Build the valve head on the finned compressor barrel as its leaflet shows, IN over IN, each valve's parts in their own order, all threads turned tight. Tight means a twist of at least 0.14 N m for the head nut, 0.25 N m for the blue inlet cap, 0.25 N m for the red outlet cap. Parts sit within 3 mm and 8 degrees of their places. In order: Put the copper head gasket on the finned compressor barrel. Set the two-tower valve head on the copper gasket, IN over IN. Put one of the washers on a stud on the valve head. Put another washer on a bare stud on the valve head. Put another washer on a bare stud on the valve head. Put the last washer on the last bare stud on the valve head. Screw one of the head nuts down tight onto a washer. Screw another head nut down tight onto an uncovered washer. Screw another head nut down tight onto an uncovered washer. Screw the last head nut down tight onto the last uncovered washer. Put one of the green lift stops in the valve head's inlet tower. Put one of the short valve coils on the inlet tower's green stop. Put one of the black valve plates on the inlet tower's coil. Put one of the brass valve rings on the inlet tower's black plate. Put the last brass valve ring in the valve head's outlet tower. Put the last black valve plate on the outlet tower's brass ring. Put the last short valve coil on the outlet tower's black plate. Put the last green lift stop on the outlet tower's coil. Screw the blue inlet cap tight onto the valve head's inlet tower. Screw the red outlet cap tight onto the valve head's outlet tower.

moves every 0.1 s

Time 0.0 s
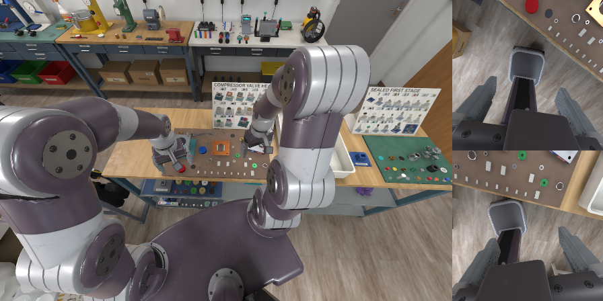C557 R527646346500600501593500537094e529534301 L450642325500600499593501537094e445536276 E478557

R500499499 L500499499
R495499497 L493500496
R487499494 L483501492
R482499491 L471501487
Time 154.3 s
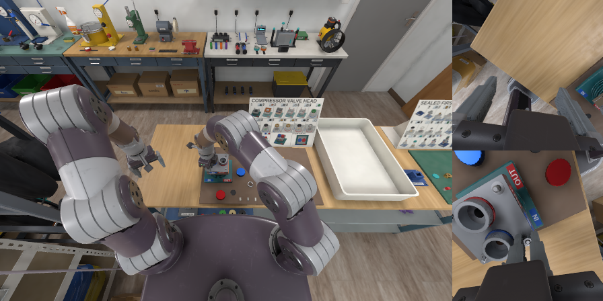C555 R476684353500600500465500406012e505574317 L415664339500600500588500548094e433548303 E500555

R502499499500504500500
hold
hold
R502499499500499500510
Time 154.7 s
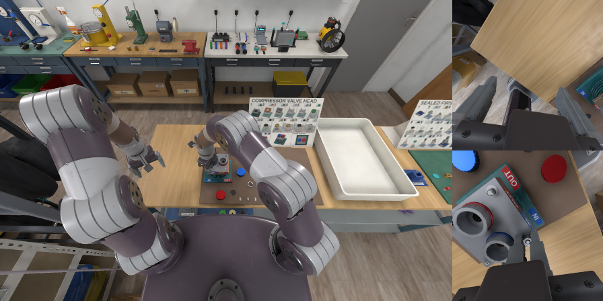C555 R476684353500600500461500408012e505574317 L415664339500600500588500548094e433548303 E500555

R502499499500499500506
hold
R501499499500500500500
R501499499500488500500
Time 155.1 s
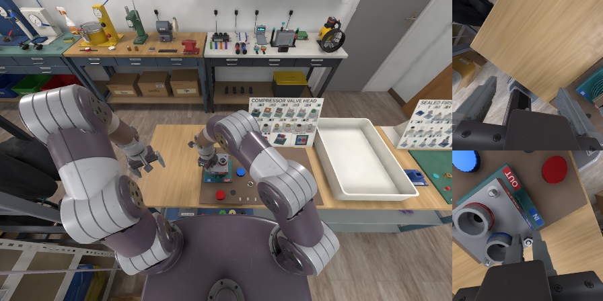C555 R476684353500600500464500407018e504574317 L415664339500600500588500548094e432548303 E500555

R501499499500467500500
R501499499500452500500
R501499499500447501500
R501499499500448501500
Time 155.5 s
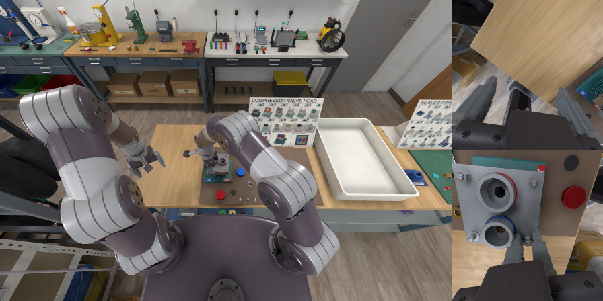C555 R476684353500600500534500406018e504574317 L415664339500600500588500548094e432548303 E500555

R501499499500448501500
R501500499500448500500
R501499499500447500500
R500499499500448500500
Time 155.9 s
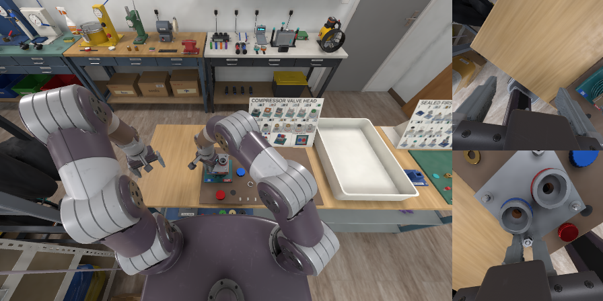C555 R476684353500600500591500459018e504574316 L415664339500600500588500548094e432548303 E500555

R501499499500448501500
R501499499499448501500e498498503 Le500500500
R501499499500448500500
R501500499500448500500
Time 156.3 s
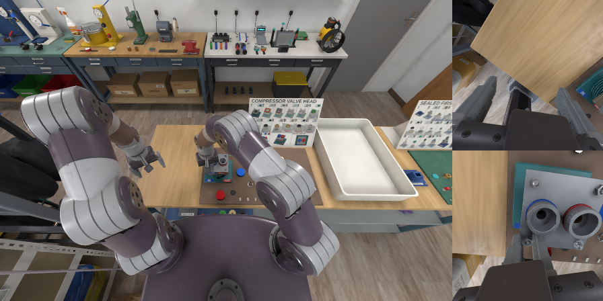C555 R476685353500600500593500538018e504574317 L415664339500600500588500548094e432548303 E500555

R501500498500448500500
R501499499500448500500
R501499499500447500500
R501499499500448501500
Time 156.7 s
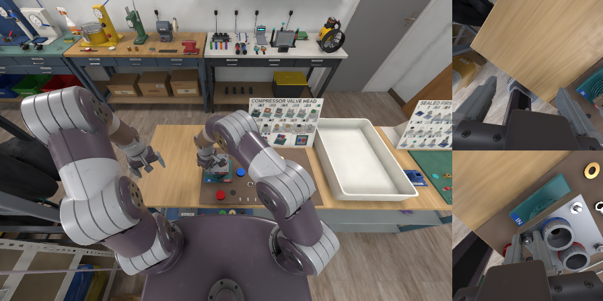C555 R476685353500600500537500593018e504574317 L415664339500600500588500548094e432548303 E500555

R501499499500448501500
R502499499500448500500
R501499499500448500500
R501499499500448500500
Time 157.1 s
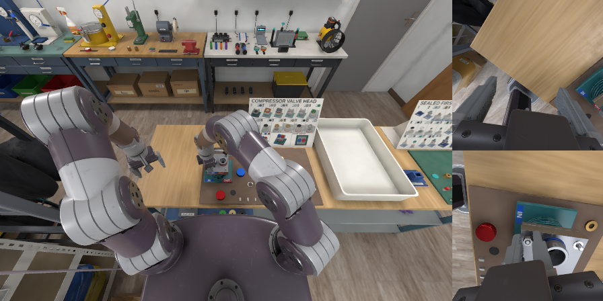C555 R476685353500600500459500591018e504574317 L415664339500600500588500548094e432548303 E500555

R501499499500447501500
R501499499500448501500
R501499499500449500500
R501499499500449500500
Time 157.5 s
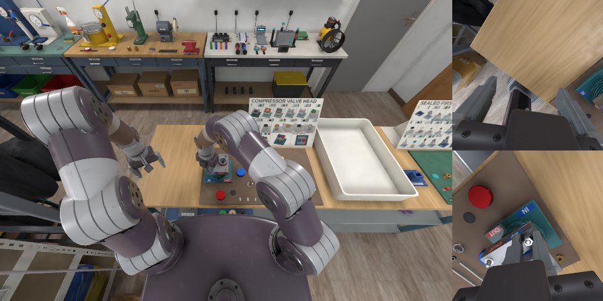C555 R476685353500600500406501533018e504574317 L415664339500600500588500548094e432548303 E500555

R501499499500448501500
R501499499500460501500
R501499499500481500500
hold
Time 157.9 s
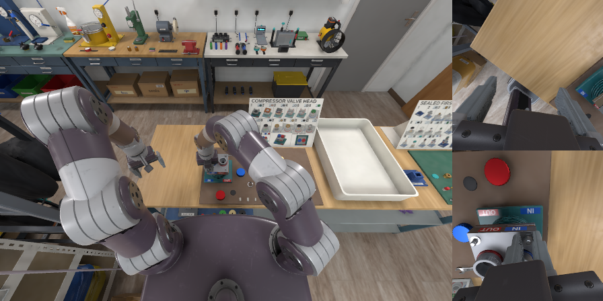C555 R476685353500600500401500487018e504574317 L415664339500600500588500548094e432548303 E500555

hold
R501499499500500501491
hold
hold
hold
